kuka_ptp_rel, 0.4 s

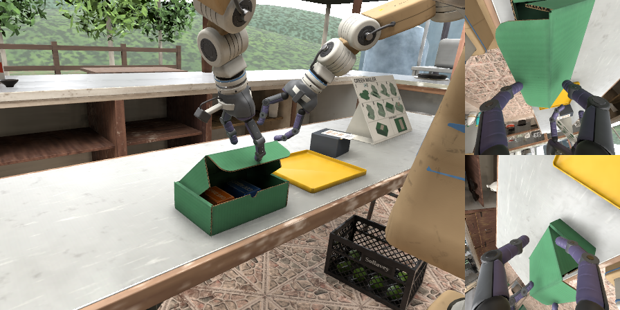R joints 105 27 -124 88 -30 -5 -54, 572 -155 975, 51 33 -80, -71 -36 -60, 44, tips 0 -31 146, 0 30 147. L joints 109 3 -126 77 -32 20 -7, 490 3 974, 15 -40 -90, 98 -2 17, 67, tips 0 42 146, 0 -42 147. Torso joints 537. Base. Camera -16 451 1183, 73 -60 -32, -62 -78 4

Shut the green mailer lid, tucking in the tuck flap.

R: PTP_REL {A1 -5.53, A2 -12.71, A3 0.01, A4 -14.29, A5 1.06, A6 -1.27, A7 -42.24}
R: GRIP(43.7)
L: PTP_REL {A1 0.21, A2 0.05, A3 0.07, A4 0.11, A5 -0.08, A6 0.09, A7 0.07}
L: GRIP(65.8)
L: SET_index({index_x 0.0, index_y 1.1, index_z -0.1})
SET_torso({t1 -1.4})
